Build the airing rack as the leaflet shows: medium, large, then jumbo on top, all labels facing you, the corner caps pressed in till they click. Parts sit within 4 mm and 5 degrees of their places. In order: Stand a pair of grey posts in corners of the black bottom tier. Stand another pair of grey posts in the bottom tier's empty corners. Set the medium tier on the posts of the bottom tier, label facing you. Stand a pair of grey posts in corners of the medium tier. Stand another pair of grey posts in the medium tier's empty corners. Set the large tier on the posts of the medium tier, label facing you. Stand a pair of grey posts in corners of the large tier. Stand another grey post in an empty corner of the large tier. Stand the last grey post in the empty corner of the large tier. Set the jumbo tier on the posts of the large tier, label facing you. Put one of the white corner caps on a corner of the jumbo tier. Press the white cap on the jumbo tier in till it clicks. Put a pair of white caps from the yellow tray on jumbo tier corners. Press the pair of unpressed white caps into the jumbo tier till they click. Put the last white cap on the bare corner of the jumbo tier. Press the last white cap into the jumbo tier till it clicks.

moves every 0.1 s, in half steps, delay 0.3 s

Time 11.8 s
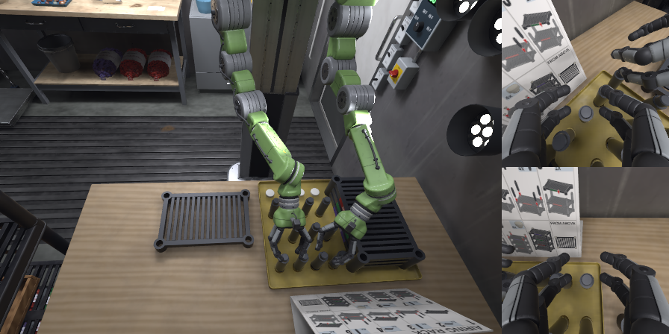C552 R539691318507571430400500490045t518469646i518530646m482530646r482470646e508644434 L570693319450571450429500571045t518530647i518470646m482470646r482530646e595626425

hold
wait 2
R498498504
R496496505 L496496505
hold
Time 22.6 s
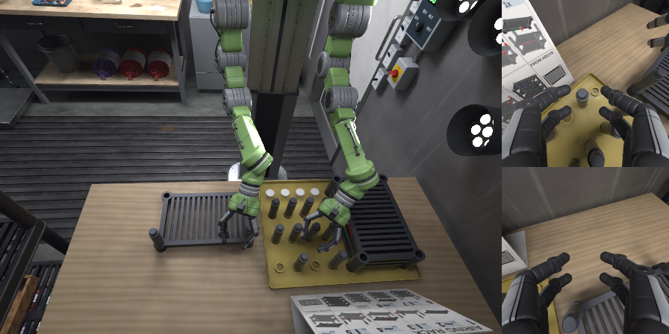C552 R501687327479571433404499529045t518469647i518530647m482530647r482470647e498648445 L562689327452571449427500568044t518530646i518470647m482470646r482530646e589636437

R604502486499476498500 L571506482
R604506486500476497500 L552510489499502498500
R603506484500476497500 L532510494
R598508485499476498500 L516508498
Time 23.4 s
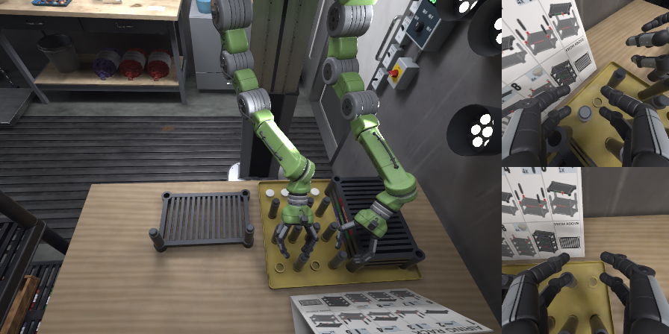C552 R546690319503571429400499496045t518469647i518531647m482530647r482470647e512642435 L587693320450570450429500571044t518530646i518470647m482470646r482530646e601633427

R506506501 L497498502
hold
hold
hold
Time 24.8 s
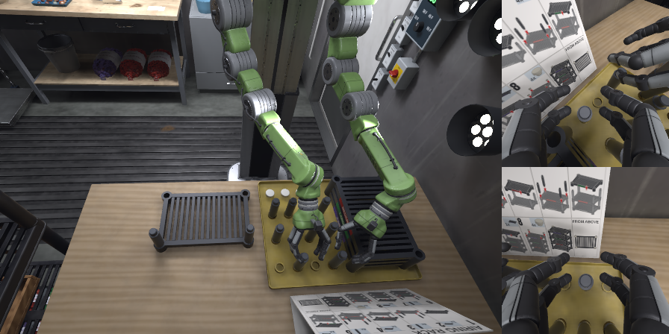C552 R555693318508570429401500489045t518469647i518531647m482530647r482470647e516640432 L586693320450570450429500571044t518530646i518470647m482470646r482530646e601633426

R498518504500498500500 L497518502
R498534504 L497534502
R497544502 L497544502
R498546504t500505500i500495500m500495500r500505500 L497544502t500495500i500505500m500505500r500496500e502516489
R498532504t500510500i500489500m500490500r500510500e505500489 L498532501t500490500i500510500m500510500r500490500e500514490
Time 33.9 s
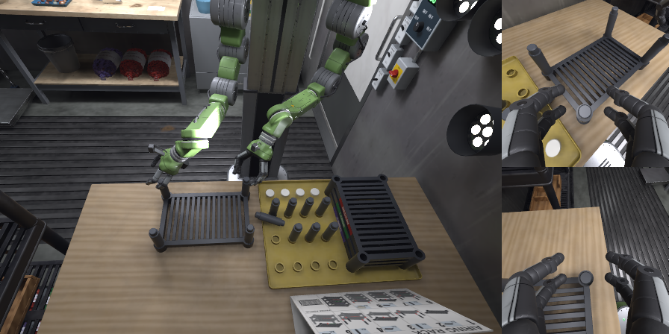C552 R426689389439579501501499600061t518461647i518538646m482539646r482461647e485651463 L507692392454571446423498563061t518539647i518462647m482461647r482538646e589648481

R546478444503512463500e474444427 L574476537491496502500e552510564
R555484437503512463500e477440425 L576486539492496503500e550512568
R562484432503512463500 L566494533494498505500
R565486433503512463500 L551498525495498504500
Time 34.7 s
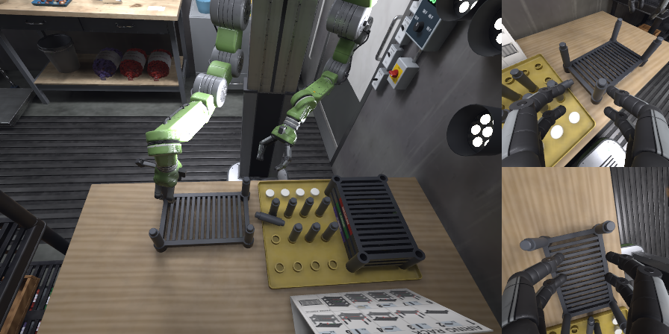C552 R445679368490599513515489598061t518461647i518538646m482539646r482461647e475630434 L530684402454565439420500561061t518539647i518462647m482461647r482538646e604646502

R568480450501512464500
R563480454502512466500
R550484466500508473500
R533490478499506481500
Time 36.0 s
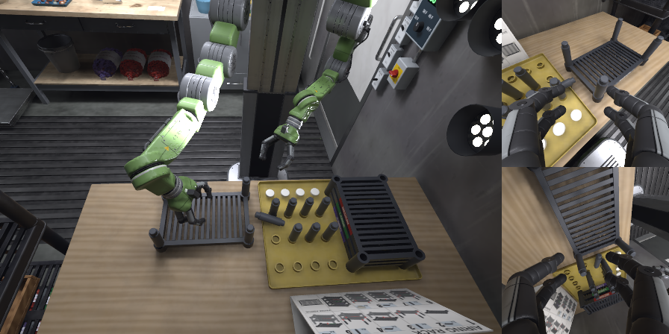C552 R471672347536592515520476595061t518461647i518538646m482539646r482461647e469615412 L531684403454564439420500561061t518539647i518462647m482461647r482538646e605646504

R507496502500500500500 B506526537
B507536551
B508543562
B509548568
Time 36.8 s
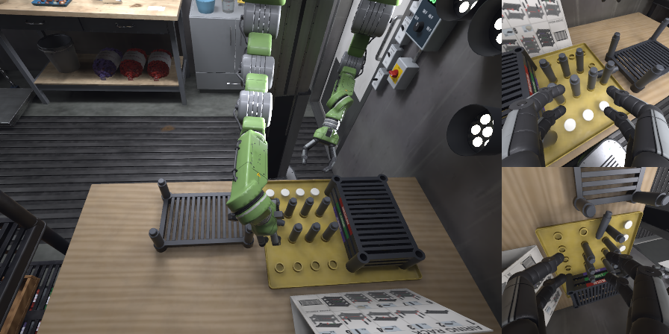C552 R531673332532592523498476597061t518461647i518538646m482539646r482461647e510615397 L578685400469564430409500541061t518539647i518462647m482461647r482538646e624646515

B506533548
B504524534
B503513518
hold
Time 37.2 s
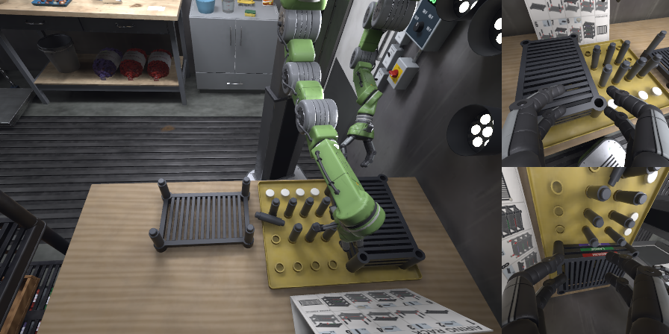C552 R583672331526592529480476595061t518461647i518538646m482539646r482461647e551615390 L616684406482564425403500523061t518539647i518462647m482461647r482538646e640646528

hold
hold
hold
R506498505
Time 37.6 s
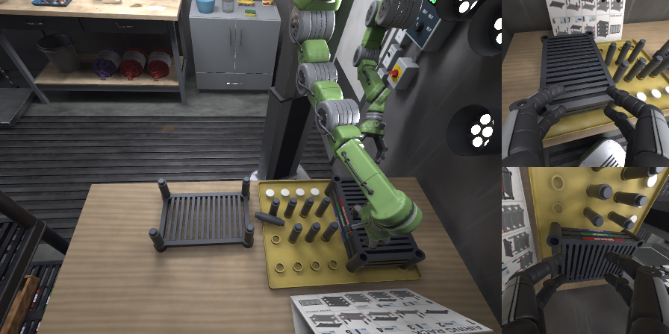C552 R596672332525592530475476594061t518461647i518538646m482539646r482461647e565615389 L625684409486564424402500518061t518539647i518462647m482461647r482538646e645646533

hold
hold
hold
hold
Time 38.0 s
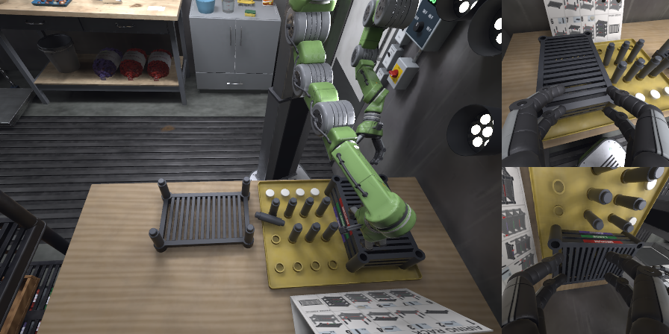C552 R594673332526592530475476594061t518461647i518538646m482539646r482461647e565615389 L624684408486564425402500518061t518539647i518462647m482461647r482538646e645646532

hold
R498498501497496502500 L503502500503502498500
R501500502495492506500 L513504501509504496500e488508484
R505500504489486513500 L522506499517510493500e483514470
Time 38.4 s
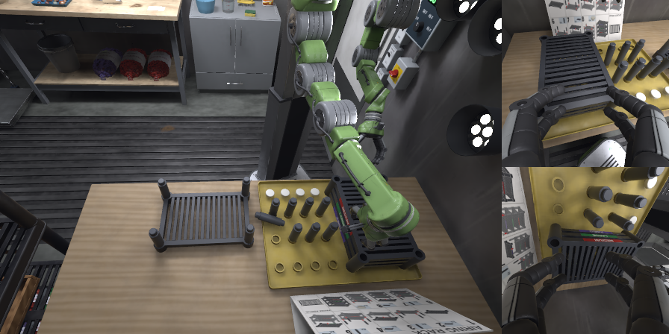C552 R595673332525592530475476594061t518461647i518538646m482539646r482461647e565615389 L625684409486564425402500518061t518539647i518462647m482461647r482538646e645646532

R507502502485482516500 L528508497523514491500e480518455
R506500501481478519500 L531510495526516488500e483516443
R504502502480478520500 L531512495528516487500e488514437
R502500503478478521500 L531512495529516486500
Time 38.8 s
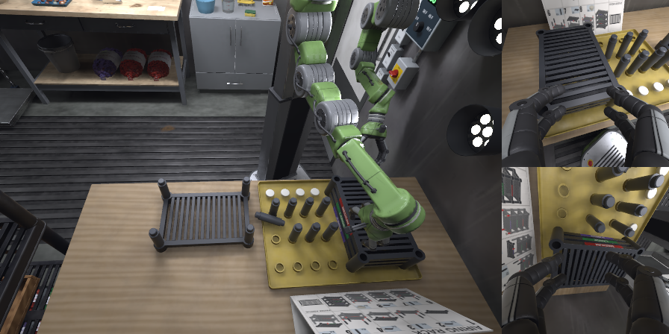C552 R595673331518595526470480593061t518461647i518538646m482539646r482461647e567615390 L627686408485571431403502523061t518539647i518462647m482461647r482538646e643647529

R504502505481478521500 L531512495529518486500
R504502505481480521500 L532510496529518486500
R504502502478480521500 L532508496529516486500
R507510500478480521500 L532508496528516484500
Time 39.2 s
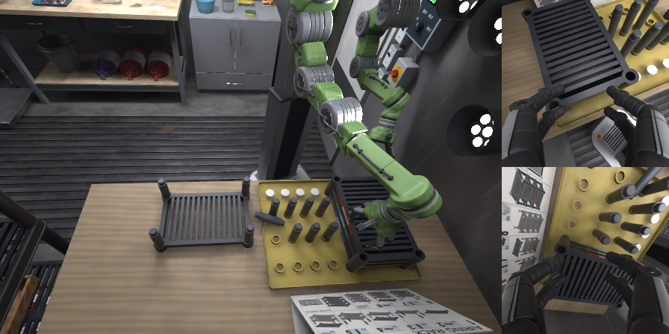C552 R596674331500599513457488589061t518461647i518538646m482539646r482461647e572618395 L634689407485585449407505536061t518539647i518462647m482461647r482538646e640650517

R510518493478480521500 L532508496528516484500
R512530486478480521500 L534508495529516486500
R517538480478480521500 L534508495528516487500
R521550475478480521500 L532510496528516487500
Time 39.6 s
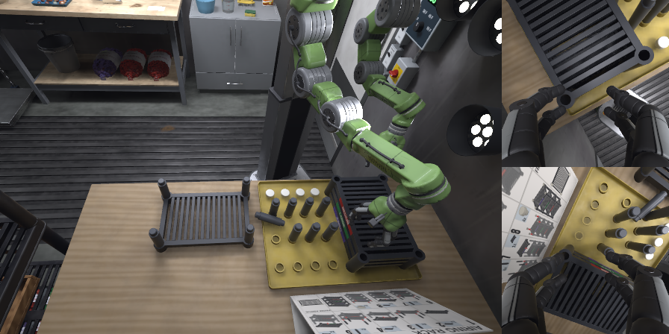C552 R596676330484599496445494584061t518461647i518538646m482539646r482461647e576623402 L641692406489595470413505549061t518539647i518462647m482461647r482538646e641648503

R525556469477480519500 L531510495527516485500
R521558472477482517500 L526512495524516485500
R518552477481484514500 L520514497519514486500
R511540487485488511500 L512514499515508489500
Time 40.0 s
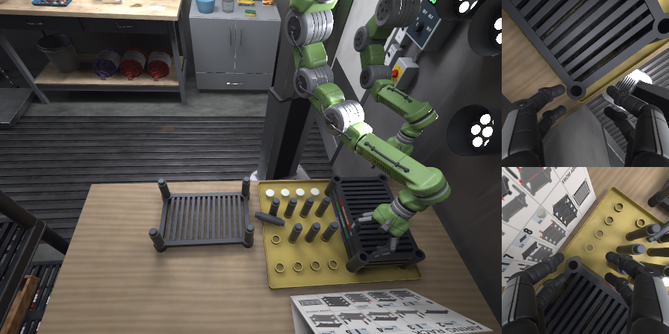C552 R600685324471593478434497575061t518461647i518538646m482539646r482461647e581629406 L649694406496600492420502560061t518539647i518462647m482461647r482538646e642644489

R506526495491492504500 L506512501510506493500
R501516502494496502500 L502508503
L500504503
R498500504 L500502503
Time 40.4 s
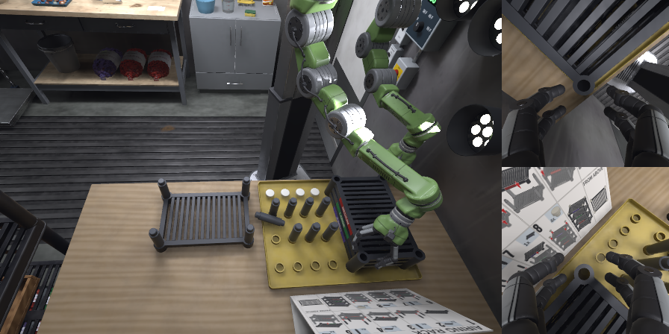C552 R603695319465586464427499568061t518461647i518538646m482539646r482461647e585634407 L653697405505600505425500566061t518539647i518462647m482461647r482538646e643642479

hold
hold
hold
hold
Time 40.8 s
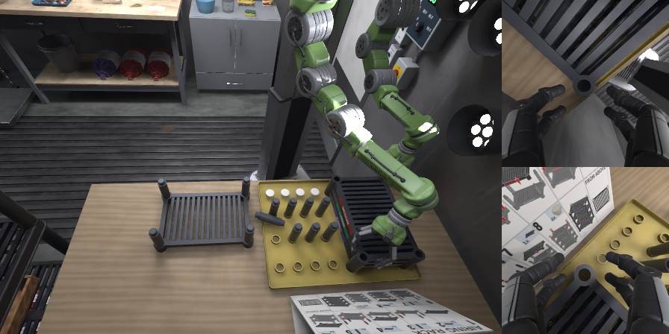C552 R603697319465586462426500567061t518461647i518538646m482539646r482461647e585636409 L653698405505600506426500567061t518539647i518462647m482461647r482538646e643642478

R501510502 L501512502
R503526500 L504526502
R503538500 L506538501500500497500
R501542502t500503500i500497500m500497500r500503500 L503544500t500497500i500503500m500503500r500497500
R500534503t500509500i500492500m500492500r500508500 L500536503500500500500t500492500i500508500m500508500r500492500
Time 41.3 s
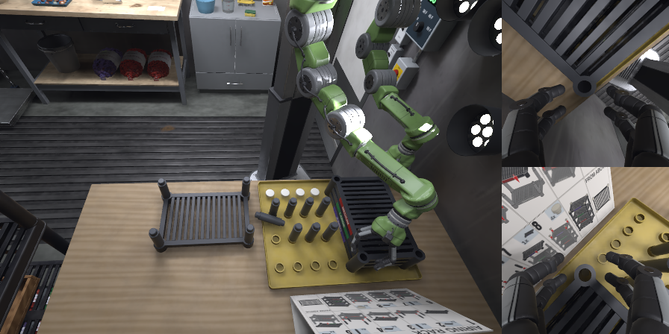C552 R604698319465586462426500567061t518461647i518538646m482539646r482461647e585636408 L653700405505600506426500567061t518539647i518462647m482461647r482538646e643642478

R500522503t500512500i500488500m500488500r500512500 L498522504t500488500i500512500m500512500r500488500
Rt500512500i500488500m500488500r500512500 L500508503t500488500i500512500m500512500r500488500
Rt500502500i500498500m500498500r500502500 Lt500498500i500502500m500502500r500498500
Rt500508498i500489497m500489497r500511497 Lt500492498i500512497m500513497r500488497
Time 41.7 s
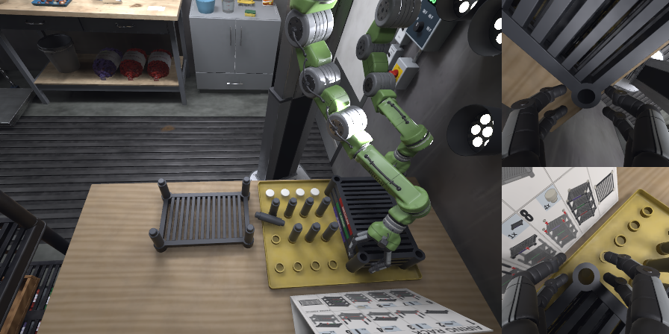C552 R604707318465586462426499567052t518467647i518534646m482534647r482466647e586636407 L654708405506600507426500567052t518534647i518466647m482465647r482534647e643645478

Rt500516494i500477491m500475491r500524491 Lt500481494i500527490m500526490r500475491
Rt500529488i500462482m500460482r500539482 Lt500470487i500541480m500540480r500460481
Rt500523489i500469484m500460481r500540481 Lt500471487i500540480m500531483r500469484
Rt500509496i500488495m500465485r500535485 Lt500472488i500538482m500515493r500484493
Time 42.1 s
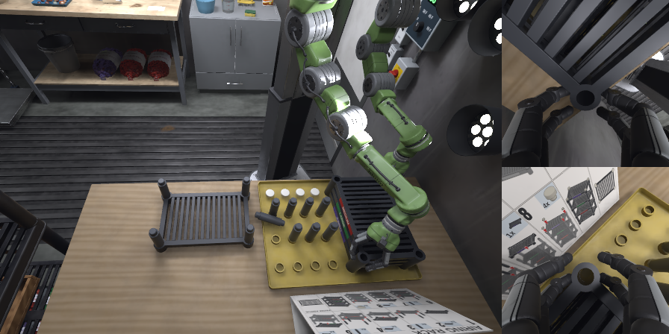C552 R604707318465586462426500567031t518477646i518523645m482527646r482474646e586636406 L654709405506600507426500567036t518526646i518474646m482477646r482523645e643646478

Rt500486506i500519509m500497501r500504501 Lt500476492i500533487m500510497r500490497
Rt500485506i500520509m500496501 Lt500479493i500530489m500507499r500493498
R498498504t500487505m500495501r500505501 Lt500482494i500527491m500504499r500496499
Rm500493500r500507500 Lt500485496i500523493m500501500r500499500
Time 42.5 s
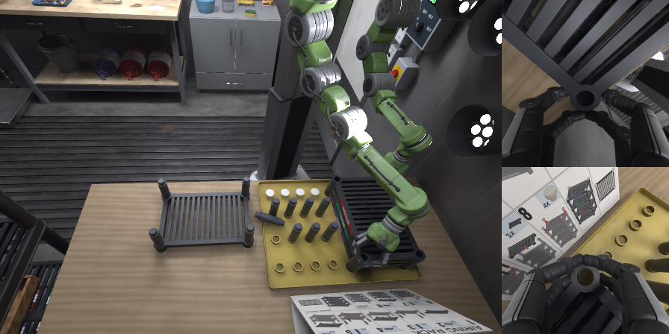C552 R604707318465586462426500567000t518492640i518503638m482525646r482475646e586636406 L654709405506600507426500567034t518525646i518475646m482495639r482505640e643646478

R495500504i500502501m500492499 Lt500488497i500519495m500497501r500503501
Rm500491499r500508499 Lt500490497i500516496m500495502r500505502
Rm500491498r500509498 Lt500491498i500513497m500493503r500507503
Rm500490498r500510498 Lt500493498i500511497m500492502r500508502
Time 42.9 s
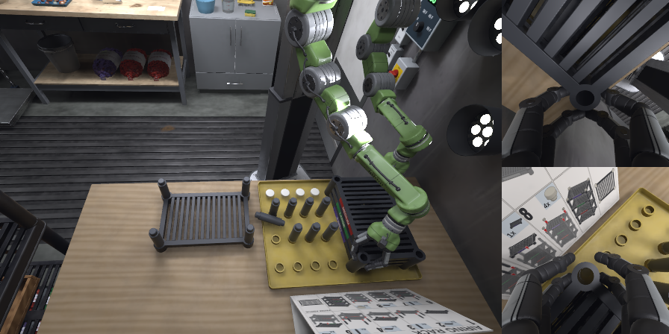C552 R604707318465586462426500567028t518478646i518522646m482527648r482474648e586636407 L654709405506600507426500567035t518525647i518474647m482494641r482507642e643646478

Rr500511497 Li500510498m500494502r500506502
R495494504m500489497r500512497 L498492501t500493498m500496501r500504501
R492484503500502500500m500488497r500513496 L502482499498502501500t500491498i500514497m500501500r500499500
R481464501497508500500 L506462488497508502500t500489497i500517495m500505498r500495498
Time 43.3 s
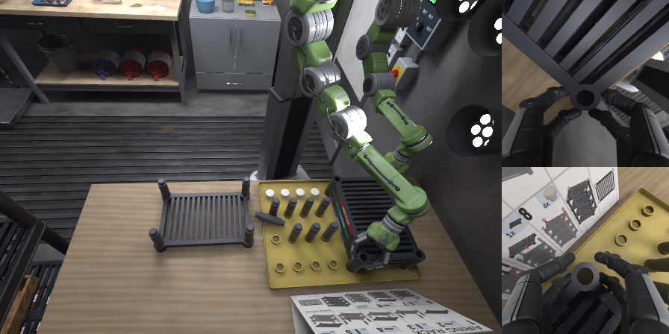C552 R604707319465586462426500567028t518478646i518522646m482526648r482474648e586636407 L654709405506600507426500567036t518526647i518474647m482486644r482514644e643646478

R464440504497516500500m500487496r500514495 L511442475495518504500
R445430510500524500500m500486496r500515495 L513434463494524505500i500516495m500503499r500497499
R431434518502530499500 L511438457496528505500i500514496m500500501r500501500
R422446525504532495500m500485495r500516495 L502444456500530500500t500490497i500513496m500498501r500502501
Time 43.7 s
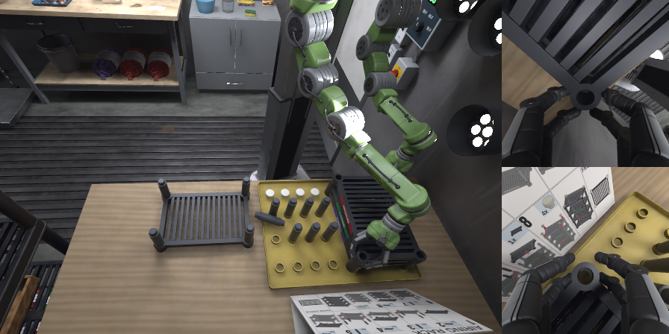C552 R601702319464586463429500570028t518478646i518522646m482526648r482474648e585637408 L655704403505600505429500571035t518526647i518474647m482487644r482513644e643645478

R417456529507532492500r500517495 L494452458504530495500t500491498i500512497m500497501r500503501
R418462533507530490500m500484494r500518494 L486460461504528492500r500503501
R420468536508528487500m500483494 L482466466505528489500t500492498i500511497m500498501
R436476535507522490500r500519493 L482474476503522490500
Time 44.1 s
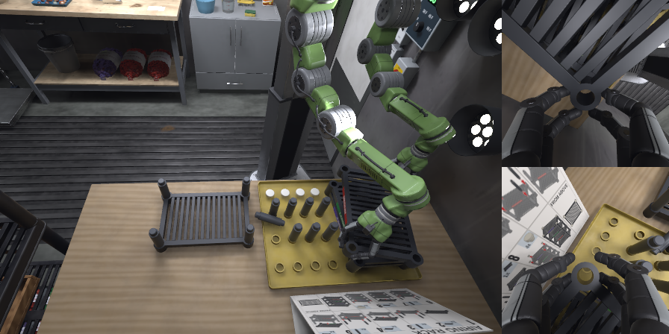C552 R586690323460587472445501584028t518478646i518522646m482525648r482474648e578637409 L657692393505600503446500584035t518526647i518474647m482487644r482513644e645639470

R456482525505516494500m500482494r500519493 L487482485502514493500m500499500
R477488517502510496500r500520493 L492490493500508497500
R492492509m500481494r500520493
Rm500480493r500521493 Lt500491497
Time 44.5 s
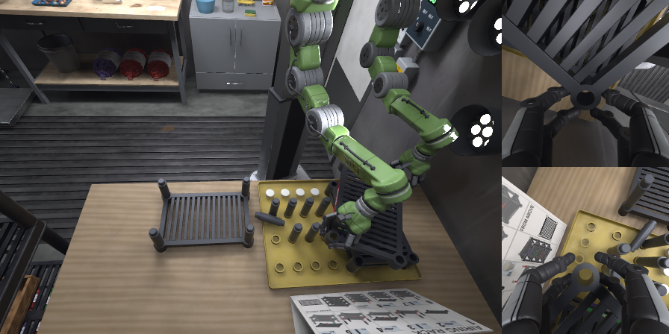C552 R571685329463591484461501592028t518478646i518522646m482526647r482474647e570638412 L654686386512599505461500592036t518526647i518474647m482485645r482515644e643634461

R502496503m500479493 L502498503i500512497m500501500r500499500
Rr500522492 L502498503500500500500
Rm500478493r500523492 Lt500490497i500514496m500502499r500498499
Lt500489497i500515496m500503499r500497499 B500498497
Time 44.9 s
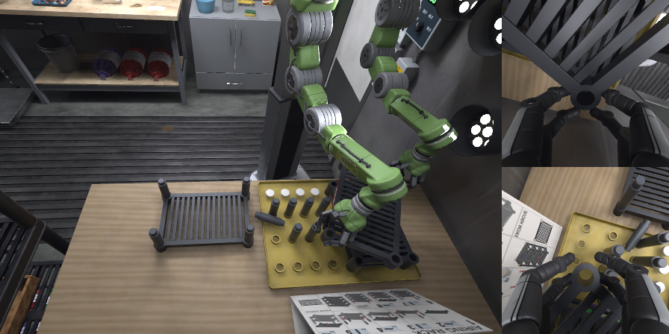C552 R569684330464592485464501593028t518478646i518522646m482526647r482475647e568638412 L653685385513599505464500593036t518526647i518474647m482485644r482515644e642634459

Rm500477492r500524492 Lr500498499 B499493488
Rm500476492 L498496504 B497485475
Rr500525491 Lt500490497i500514496m500499500 B494477462
Rm500475491 Lr500501500 B492469450
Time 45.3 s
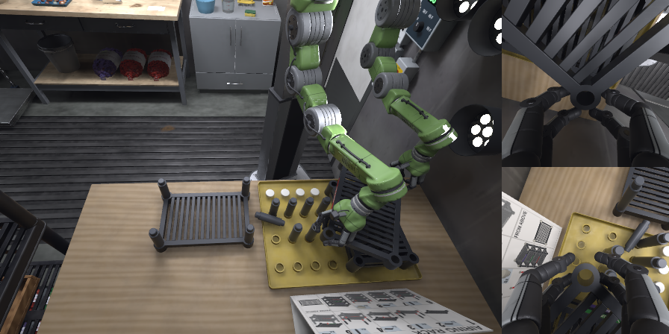C552 R568684330463592485464500593028t518478646i518522646m482526647r482475647e567638412 L652685385513599505464500593035t518526647i518474647m482487644r482513643e642634459

Rr500526491 Lt500491498i500513497r500502501 B491463440
Rm500474491 B490458433
Rr500527490 Lt500490497i500514496r500500501 B489456427
Rm500473490 B488454424
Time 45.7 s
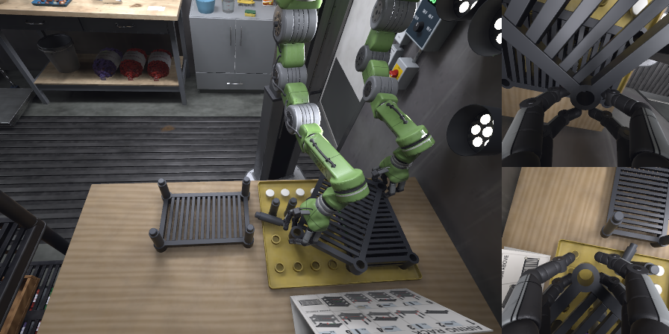C552 R537684332461592490476500597028t518478646i518522646m482526647r482475647e549638413 L627685376513599503476500597035t518526647i518474647m482487643r482513643e628634452

Rm500472490r500528490 Lt500491497i500513496r500501500 B487454423
R505494506500500500500 Li500512497m500499501 B487455426
Rm500471489r500529489 Lt500492498m500498501r500502500 B488458429
Lm500499501r500501500 B490461435
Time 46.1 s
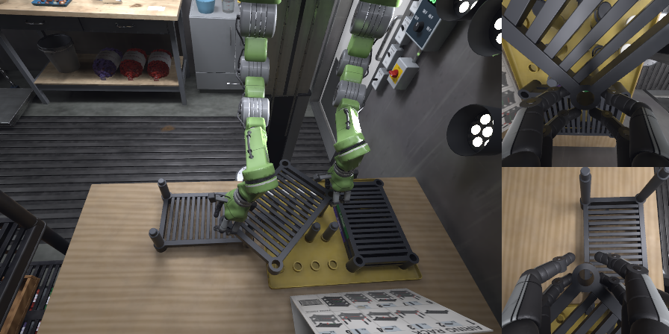C552 R480685344461592499498500600028t518478646i518522646m482526647r482475647e512638420 L578685367514599500498500600035t518525647i518474647m482487643r482514644e597634442

Rm500470488r500530488 Lt500490497i500513496m500501499r500499499 B492467445
B494473456
Rm500469488r500531488 B496480467
Li500515496m500501500r500498500 B498488480
